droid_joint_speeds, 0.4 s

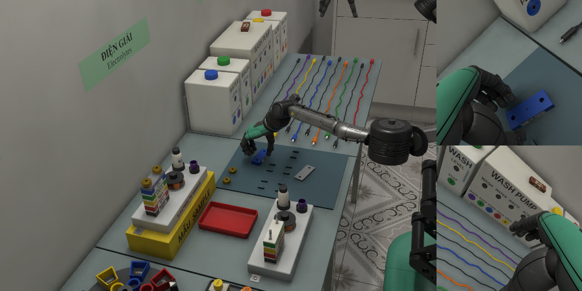R joints 129 62 -75 96 -94 97 -147, 518 -298 339, 0 0 -100, 100 0 0, 96, tips 15 -12 123, 21 106 124, 4 106 125, -13 107 122, -28 104 102. L joints 111 46 -104 80 85 -49 27, 673 211 53, -2 -6 -100, -98 21 0, 39, tips 15 -20 125, 21 -74 126, 4 -74 125, -12 -74 122, -27 -76 109. Torso joints 187. Base. Camera 292 1412 929, 34 -76 -56, -93 -35 -8

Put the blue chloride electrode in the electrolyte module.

[0.00, 0.00, 0.00, 0.00, 0.00, 0.00, 0.00, 0.00, 0.000, 0.000, 0.000, 0.000, 0.000, 0.000, 0.000, 0.000, 0.000, 0.000, 0.000, 0.000, 0.000, 0.000, 0.000, -0.04, -0.10, 0.01, -0.07, -0.03, 0.01, 0.04, 0.59, 0.000, 0.000, 0.000, 0.000, 0.000, 0.000, 0.000, 0.000, 0.000, 0.000, 0.000, 0.000, 0.000, 0.000, 0.000, 0.000, 0.000, 0.000, 0.000]
